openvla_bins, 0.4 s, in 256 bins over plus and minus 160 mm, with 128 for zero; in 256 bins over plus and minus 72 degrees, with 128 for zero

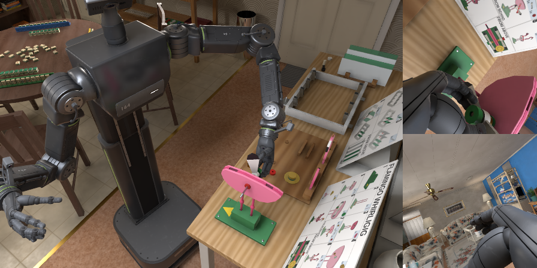R -349 182 689, 98 14 13, 6 40 -91, 81, tips 13 -10 103, 18 89 104, 3 90 105, -11 90 102, -24 88 86. L 184 116 960, -56 60 -58, -28 -79 -55, 28, tips 13 -19 104, 20 -60 105, 6 -59 105, -9 -34 56, -18 -33 50. Base. Camera 981, -4 -71 -70

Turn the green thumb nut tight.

128 128 128 128 128 128 255 128 128 128 128 128 128 128 128 128 128 128 128 128 128 128 128 128 128 122 134 122 53 128 124 128 128 132 128 128 132 128 128 128 128 128 128 128 128 128 128
